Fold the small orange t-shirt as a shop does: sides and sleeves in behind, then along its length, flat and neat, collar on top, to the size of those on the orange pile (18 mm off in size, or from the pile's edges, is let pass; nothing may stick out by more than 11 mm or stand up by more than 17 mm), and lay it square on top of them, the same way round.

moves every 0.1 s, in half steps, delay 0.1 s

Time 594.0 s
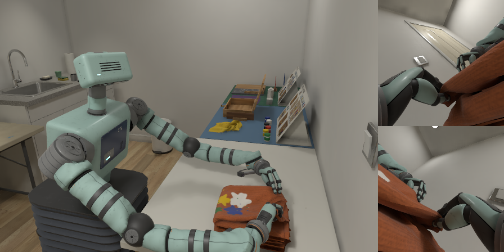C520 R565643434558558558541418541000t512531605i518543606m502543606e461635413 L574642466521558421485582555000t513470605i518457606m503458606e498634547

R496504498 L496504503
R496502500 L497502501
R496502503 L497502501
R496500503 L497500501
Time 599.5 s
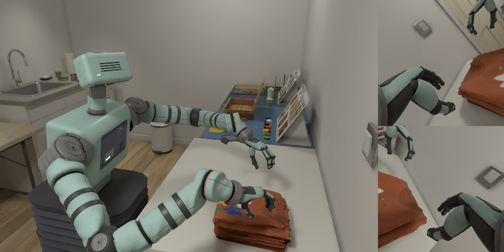C520 R548627421533593514592465519042t513512604i518566605m504567605e449622385 L566627486522593471431536563042t513488605i517434606m503433606e505609578

R486478507510524520500 L485478504502476523500
R485478508509524518500 L484478501503476521500
R485480508509524518500 L484480501501478521500
R486482507509522518500 L484482501501480521500
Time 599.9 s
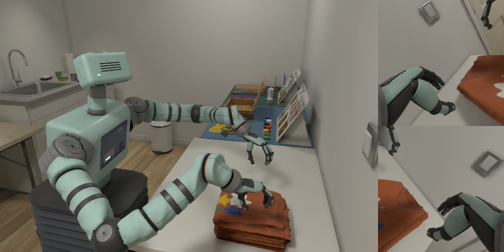C520 R545623422522596515598478499042t513512604i518566605m504567605e452617386 L563623487511596476416522549042t513488605i517434606m503433606e508603575

R486482507508520517500 L484482501502480519500
R486482507508520517500 L484482501502480519500
R486482507508520517500 L485484499503480517500
R488484507507518514500 L487484500502482514500
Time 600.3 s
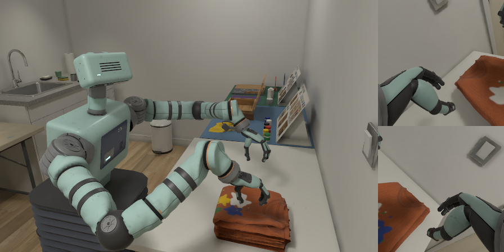C520 R542620424512598519598492482042t513512604i518566605m504567605e455611386 L559620487500598478407508535042t513488605i517434606m503433606e509598572

R491490505505512509500 L491488500502490510500
hold
R497496501 L497496501
hold
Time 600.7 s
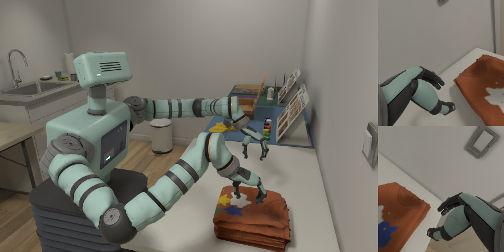C520 R540618425506597521596500472042t513512604i518566605m504567605e457608387 L557618487494598479404500527042t513488605i517434606m503433606e510595570

R498498499498498499500
R502502496496492494500
R506508492495484487500
R507510490493480481500
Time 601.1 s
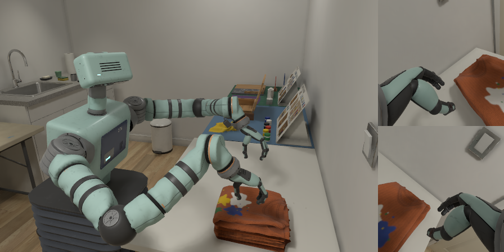C520 R541619424509598520597496477042t513512604i518566605m504567605e456609387 L557618487494598479404500527042t513488605i517434606m503433606e510595570

R507512490491480481500
R507514490491480481500
R509514491491478481500
R509514491491476481500
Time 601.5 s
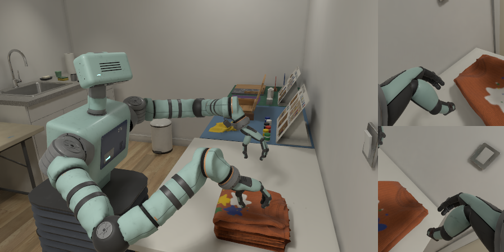C520 R544622421520597516598481493042t513512604i518566605m504567605e452615385 L557618487494598479404500527042t513488605i517434606m503433606e510595570

R508516493491476481500
R508516493492476479500
R510518493490476478500
R510520493490474478500
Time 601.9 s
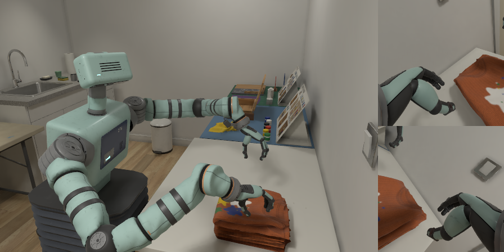C520 R546627419532594515593466513042t513512604i518566605m504567605e448621384 L557618487494598479404500527042t513488605i517434606m503433606e510595570

R507520494490474478500
R507520494498476477500
R509522495505476476500
R511522496509476476500
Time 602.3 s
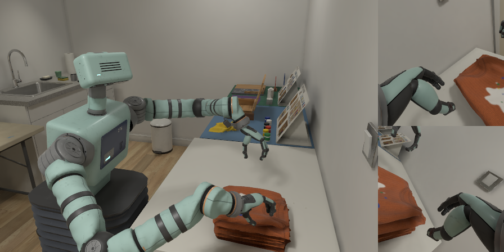C520 R549631418543589518584454530042t513512604i518566605m504567605e444626385 L557618487494598479404500527042t513488605i517434606m503433606e510595570

R511522496513478477500
R512522499513480477500
R514522504513480477500
R514520509513480477500
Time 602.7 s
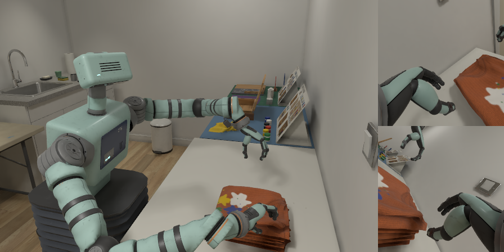C520 R553637418554576536566435538042t513512604i518566605m504567605e443633389 L557618487494598479404500527042t513488605i517434606m503433606e510595570

R513520510510482478500
R513520510510482478500
R513520515511484481500
R515520525507488486500
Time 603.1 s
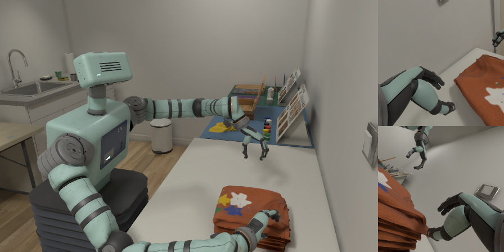C520 R556642420559563551549422539042t513512604i518566605m504567605e449639399 L557618487494598479404500527042t513488605i517434606m503433606e510595570

R517518530504492491500
R510508520502496496500
hold
R497496501
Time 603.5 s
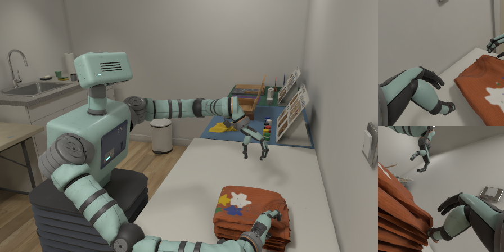C520 R560645425560557556542418539042t513512604i518566605m504567605e455638406 L558618487494598479404500527042t513488605i517434606m503433606e510595570

hold
hold
R498498504
R498500508
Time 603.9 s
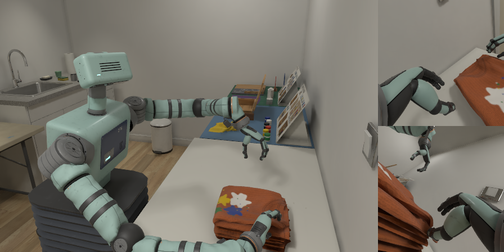C520 R560645425560558556542418539042t513512604i518566605m504567605e455638407 L557618487494598479404500527042t513488605i517434606m503433606e510595570

R498500508501500498500
R498500508
R499498511
R499498511
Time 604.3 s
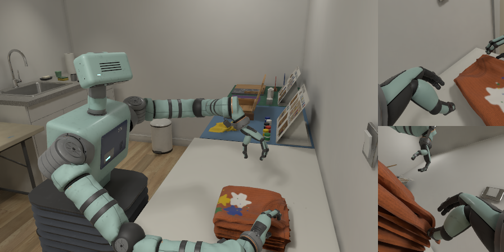C520 R560646427560557556542418539042t513512604i518566605m504567605e455639408 L557618487494598479404500527042t513488605i517434606m503433606e510595570

R500496509
R502496510
R501496512
R499494511
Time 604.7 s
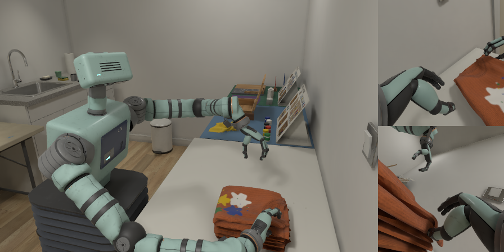C520 R561646429560557556542418539042t513512604i518566605m504567605e455639409 L557618487494598479404500527042t513488605i517434606m503433606e510595570

R499494511
R501496512
R501496512
R501494512
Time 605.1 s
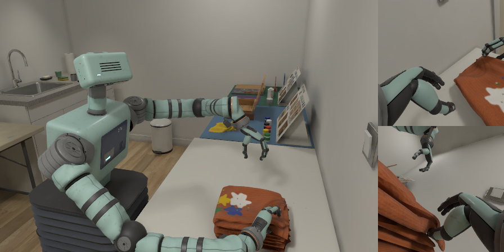C520 R562646431560557556542418539042t513512604i518566605m504567605e456639410 L557618487494598479404500527042t513488605i517434606m503433606e510595570

R499494511
R499494511
R500496509
R500494509
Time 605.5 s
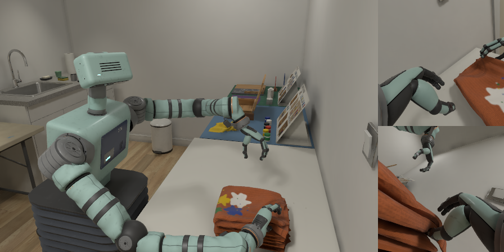C520 R562645433560557556542418539042t513512604i518566605m504567605e456639411 L557618487494598479404500527042t513488605i517434606m503433606e510595570

R500494509
R498494508
R497496505
hold
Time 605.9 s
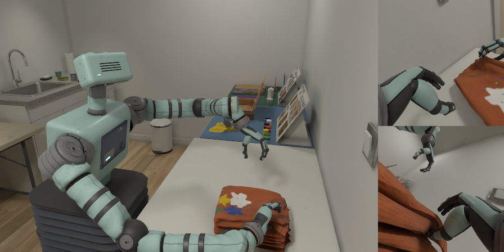C520 R563645435560557556542418539042t512512604i518566605m504567605e457639411 L557618487494598479404500527042t513488605i517434606m503433606e510595570

hold
hold
hold
hold
hold
Rt501500500
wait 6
R497496496
R495496491
R493496490500502500500
R493496490
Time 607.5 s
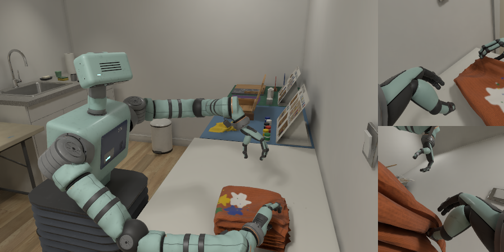C520 R563645434560557556542418539042t513512604i518566605m504567605e457639411 L557618487494598479404500527042t513488605i517434606m503433606e510595570

R493496490t499500500
R493496488
R493496488
R492496489
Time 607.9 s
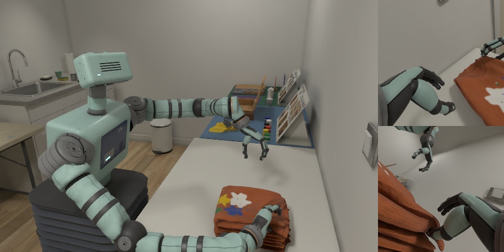C520 R562645432561557555542418539042t513512604i518566605m504567605e456639410 L557618487494598479404500527042t513488605i517434606m503433606e510595570

R492496489
R493496488
R493496488
R492496489
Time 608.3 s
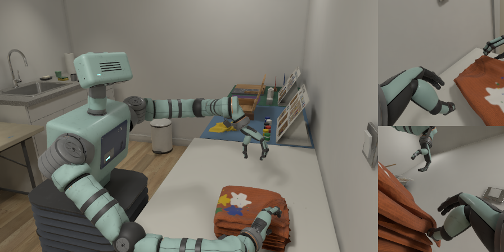C520 R561645429560557556542418538042t512512604i518566605m504567605e455639409 L557618487494598479404500527042t513488605i517434606m503433606e510595570

R493494490
R493494490
R493494492
R491492491
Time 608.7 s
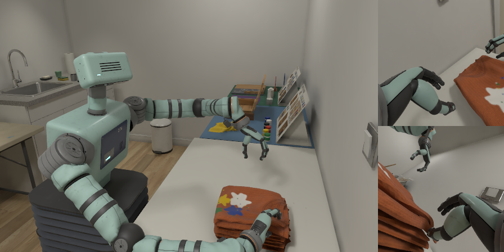C520 R560645426560557555542418539042t512512604i518566605m504567605e454639407 L557618487494598479404500527042t513488605i517434606m503433606e510595570

R483482481499500502500
R473470472496504503500
R473466477493510510500
R478470485490514517500
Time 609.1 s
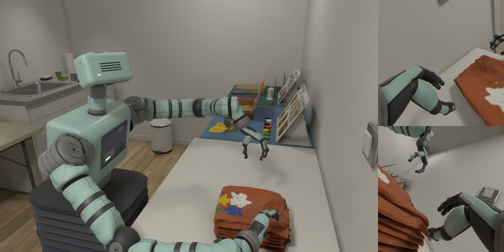C520 R557642422560559554544419539042t512512604i518566605m504567605e451640403 L558618487494598479404500527042t513488605i517434606m503433606e510595570

R482472492489518519500
R483472494489520519500e475472449
R484474497488520521500
R485476499487518523500
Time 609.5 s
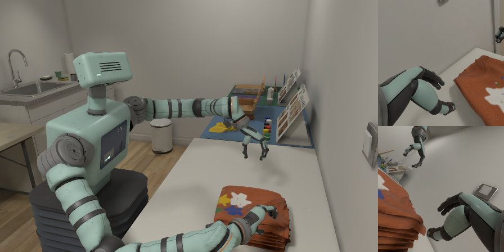C520 R553636419558571540560430539042t512512604i518566605m504567605e444637392 L557618487494598479404500527042t513488605i517434606m503433606e510595570

R485476499487520523500
R486474502487522523500
R486474507489522524500
R488474507491524524500
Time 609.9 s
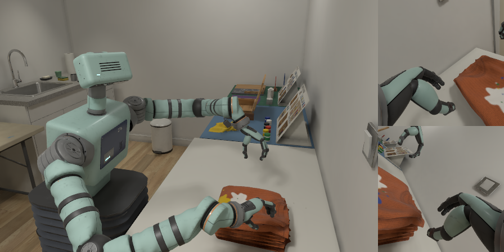C520 R550632418549584524576445534042t512512604i518566605m504567605e442626383 L557618487494598479404500527042t513488605i517434606m503433606e510595570

R488474507500526524500
R489474508507526523500
R489474508510526522500
R487476509511526523500
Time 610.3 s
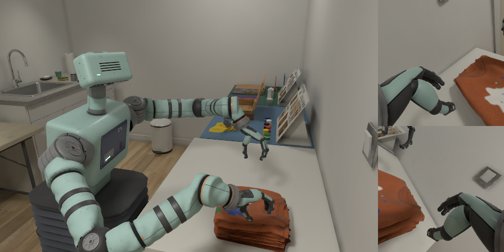C520 R547628419537592514590461519042t512512604i518566605m504567605e445619382 L557618487494598479404500527042t513488605i517434606m503433606e510595570

R487476509511524523500
R487476509510524522500
R489478510509524519500
R488480512509522519500
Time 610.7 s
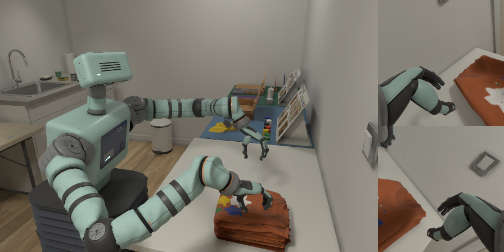C520 R544623421523596516597477499042t512512604i518566605m504567605e449613382 L557618487494598479404500527042t513488605i517434606m503433606e510595570

R488480512509520519500
R488482512509520519500
R490482513508520517500
R490484511506518516500
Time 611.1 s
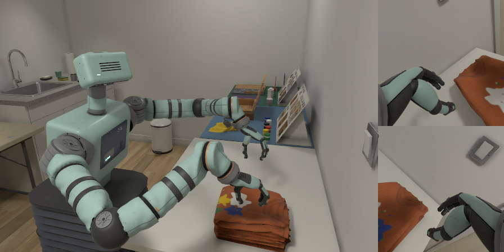C520 R542620423512597519598492481042t512512604i518566605m504567605e454607384 L557618487494598479404500527042t513488605i517434606m503433606e510595570

R492488507504512511500
hold
hold
hold
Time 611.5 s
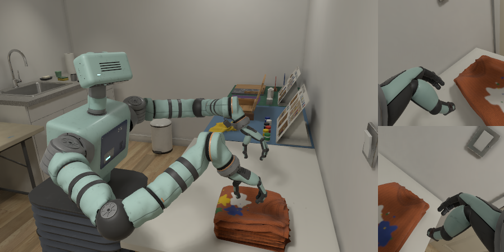C520 R540618425506598521596500472042t512512604i518566605m504567605e456603385 L557618487494598479404500527042t513488605i517434606m503433606e510595570

R485494504t500494500i500506500m500506500 L485494504t500505500i500494500m500495500
R472490507t500489500i500511500m500511500 L473490510t500510500i500489500m500489500
R465488508t500484500i500516500m500515500 L467488513t500515500i500485500m500484500
R464490510t501483499i500513500m500517500 L465488513t500517499i500484499m500483500
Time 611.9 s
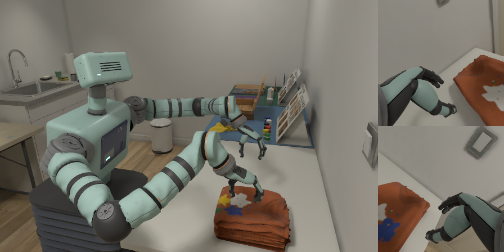C520 R537617425506598521596500472057t512505605i518575605m504574606e455603383 L554617488495598479404500527057t513495605i518426606m503426606e509594572

R464490510t501487499i500509500m500513500 L464488512499500502500t500513498i500488498m500487499
R464488507i500506499 L464488512
R461488508502498501500i500504499 L462488515
R460488510 L460488514500500500500t500501500
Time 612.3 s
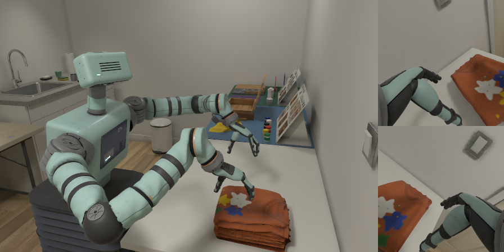C520 R529615427506598521596500472081t513490603i518588605m503589606e451601380 L546615491494597478404500527081t513510603i517414605m503411605e508593577

R459488512 L460488514
R458488509500500500500 L460488514
R458488509 L460486514
R460488510 L460486514
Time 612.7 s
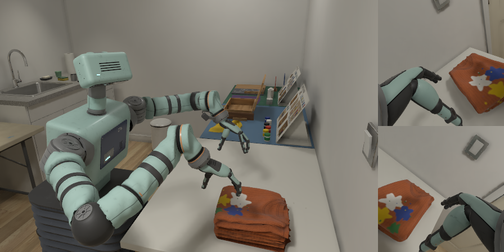C520 R520613429507597522596499473081t513489603i518589604m503590606e446599376 L538613494495597478404501527081t513511603i517414605m503410605e506590581

R460488510 L461488513
R463488509e488494492 L463490513
R464488510 L465490513
R465488508 L468488512
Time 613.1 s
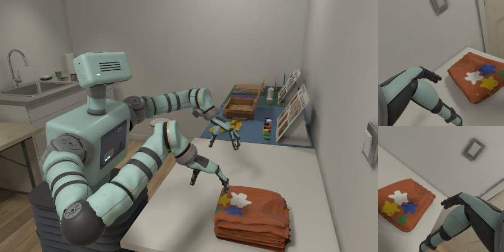C520 R512611431507597522596500473081t513489603i518589604m503590606e443596374 L529611497494597478404501527081t513510603i517414605m503410605e505587585

R467488509 L468488512
R470490508 L471490511
R480494504 L480494506
L492496503
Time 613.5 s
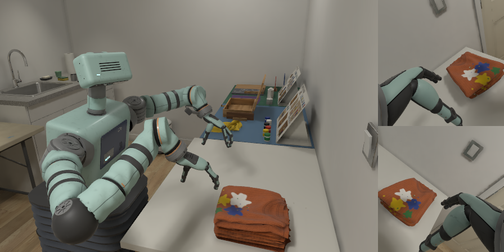C520 R505610432507597522596500473081t513489603i518589604m503590606e439593372 L523610499494597478404500527081t513510603i517414605m503410605e503584588

hold
hold
hold
hold
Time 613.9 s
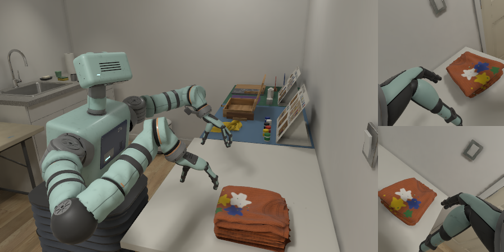C520 R505610432506597522596500473081t513489603i518589604m503590606e439593372 L523610499494597478404500527081t513510603i517414605m503410605e503583588

hold
R497496501
hold
hold
